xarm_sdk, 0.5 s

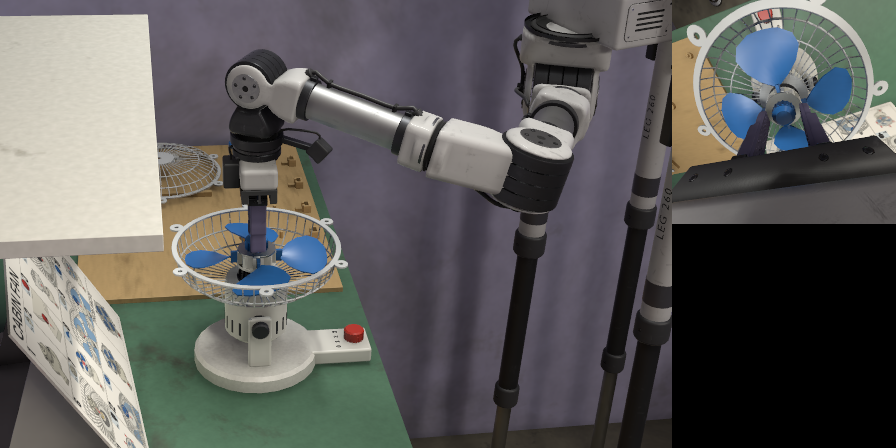R 752 -3 205, -1 0 -100, 39 92 0, 42. Base. Camera 1358 1205 930, -46 -76 -46, -86 50 4
arm.set_servo_cartesian([751.6, -2.8, 205.2, -179.9, -0.4, 157.1])
arm.set_gripper_position(323)
base.move(0.0, 0.0, 0.0)

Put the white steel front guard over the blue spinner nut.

arm.set_servo_cartesian([747.5, -45.2, 234.9, -179.9, -0.5, 165.3])
arm.set_gripper_position(300)
base.move(0.1, 0.0, 0.0)
